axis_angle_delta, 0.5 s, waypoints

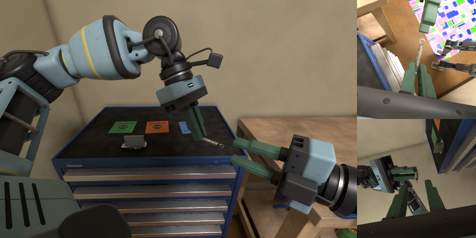R 434 138 177, -11 99 -5, 1 -5 -100, 32. L 425 229 184, 6 -45 -89, -99 -11 -1, 8. Camera 183 63 372, 64 61 -46, 69 -72 0

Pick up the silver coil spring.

right position: -0.2 0.8 0.0
left position: -0.2 -0.1 0.1; rotation: 0.06 0.24 -0.97 0.2; gripper: 0.0
